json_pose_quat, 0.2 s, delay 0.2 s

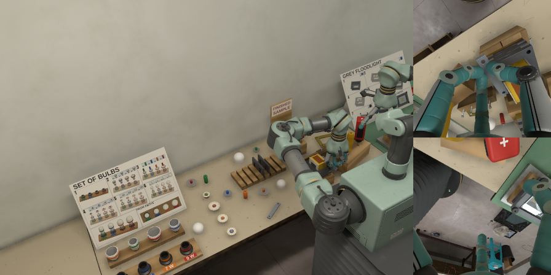R 390 -361 261, 0 0 -100, -1 -100 0, 142, tips 0 -112 126, 62 35 146, -61 35 146. L 392 -131 125, 0 0 -100, 1 100 0, 3, tips 0 15 145, 2 -4 143, -7 -5 142. Base. Camera -520 794 1344, 72 -28 -63, -44 -89 -12
{"right": {"position": [0.390, -0.361, 0.261], "rotation": [0.001, -1.000, 0.003, 0.002], "gripper": 0.142, "thumb": [0.000, -0.112, 0.126], "index": [0.062, 0.035, 0.146], "middle": [-0.061, 0.035, 0.146]}, "left": {"position": [0.392, -0.131, 0.125], "rotation": [0.001, -0.004, -1.000, 0.001], "gripper": 0.003, "thumb": [0.000, 0.015, 0.145], "index": [0.002, -0.004, 0.143], "middle": [-0.007, -0.005, 0.142]}, "base": [0.000, 0.000, 0.000]}

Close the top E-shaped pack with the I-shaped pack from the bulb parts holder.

{"right": {"position": [0.390, -0.361, 0.262], "thumb": [0.000, -0.112, 0.127]}, "left": {"position": [0.393, -0.129, 0.107], "rotation": [0.001, -0.005, -1.000, 0.002], "gripper": 0.025, "thumb": [0.000, -0.010, 0.128], "index": [-0.025, 0.015, 0.113], "middle": [0.019, 0.011, 0.118]}}
